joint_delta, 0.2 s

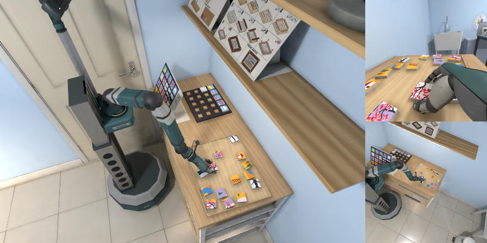R joints 51 64 99 -41 62, 503 -487 19, 75 -8 -66, -10 -99 0, 36, tips 15 12 124, 15 82 125, 6 44 67. Torso joints 677. Base. Camera 162 -1058 1227, 19 62 -76, 93 -36 -6

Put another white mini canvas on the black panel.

R500499501501500501t500499500i500500500m500499505 B500500500
